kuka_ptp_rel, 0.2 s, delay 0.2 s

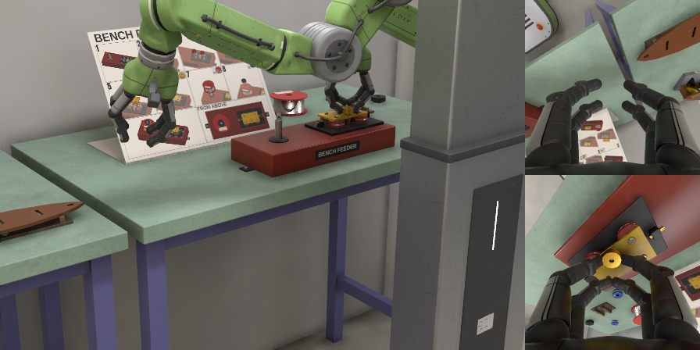R joints -30 -49 61 100 117 139 101, 324 -104 98, 14 -10 -98, 62 79 0, 20, tips 17 -18 146, 18 17 146, -18 5 142, -18 -6 142. L joints 78 -50 80 85 154 134 -57, 243 479 158, 41 4 -91, 42 88 22, 30, tips 18 23 146, 18 -23 146, -18 -23 147, -18 23 147. Torso joints 791. Base. Camera -1003 1163 569, 75 -58 -33, -61 -79 0

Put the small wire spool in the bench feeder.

R: PTP_REL {A1 0.06, A2 0.01, A3 0.00, A4 -0.01, A5 0.03, A6 -0.02, A7 -0.03}
R: GRIP(26.8)
R: SET_thumb({thumb_x 0.2, thumb_y -4.3, thumb_z 0.6})
R: SET_index({index_x 0.0, index_y 3.2, index_z 0.3})
R: SET_middle({middle_x 0.0, middle_y 5.0, middle_z 1.2})
R: SET_ring({ring_x 0.0, ring_y -5.1, ring_z 1.2})
L: PTP_REL {A1 -0.04, A2 -0.03, A3 -0.01, A4 0.05, A5 -0.01, A6 -0.01, A7 0.05}
L: GRIP(30.0)
